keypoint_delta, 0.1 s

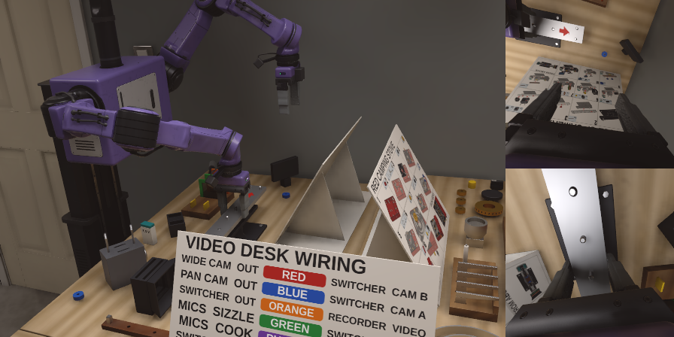R -104 669 1339, 0 100 1, -93 0 38, 56. L 81 414 1514, 0 100 0, 38 0 93, 94. Base. Camera 755, -3 37 93, 100 8 0

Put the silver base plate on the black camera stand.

R499510499491500504510500497 L500500500 B500500500
